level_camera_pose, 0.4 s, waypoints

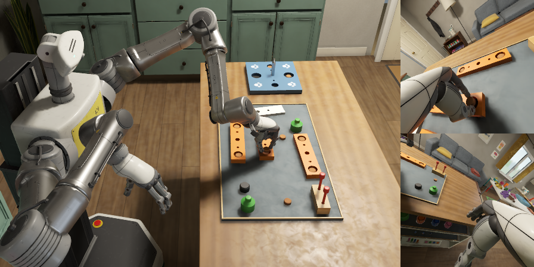R -161 857 776, 0 100 0, 91 0 -41, 104, tips 9 -10 133, 25 112 135, 7 113 135, -11 113 131. L 221 1006 1143, 3 100 2, -88 4 -47, 12, tips 15 -30 134, 17 -68 136, 7 -48 68, -11 -46 60. Base. Camera 1052, -1 63 77, 100 2 0
R460714444500600500591500459104t500500500i500500500m500500500r500500500 L555752536503600502412504453012t500500500i500500500m500500500r500500500 B500500500

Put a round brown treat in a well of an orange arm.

R460714444500600499591500459104 L555751536503600501412503452020t499507500i500492500m500501503r500501503
